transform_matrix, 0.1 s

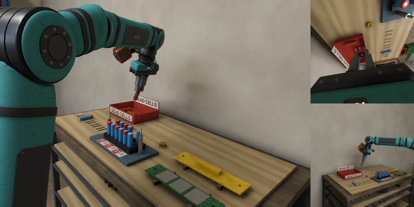R 755 -70 184, 18 24 -95, -78 62 1, 17. Base. Camera -169 -297 377, 95 16 -26, 18 -98 5
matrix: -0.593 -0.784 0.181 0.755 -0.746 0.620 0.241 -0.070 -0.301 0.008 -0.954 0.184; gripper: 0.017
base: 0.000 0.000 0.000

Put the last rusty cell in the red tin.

matrix: -0.532 -0.785 0.318 0.848 -0.673 0.620 0.405 -0.053 -0.514 0.001 -0.858 0.173; gripper: 0.008
